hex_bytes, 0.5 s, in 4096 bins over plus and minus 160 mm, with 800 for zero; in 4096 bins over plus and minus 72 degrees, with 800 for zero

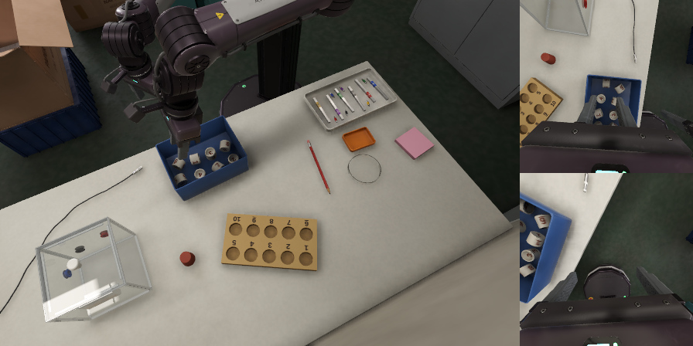R -305 650 531, 0 100 0, -87 0 49, 110. L -203 581 346, -26 96 -14, -48 0 88, 35. Camera 745, -3 90 43, 100 3 0

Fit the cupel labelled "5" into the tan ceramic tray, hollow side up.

7FF7F87FD80080080000071E806B4781A87F7D1AD8
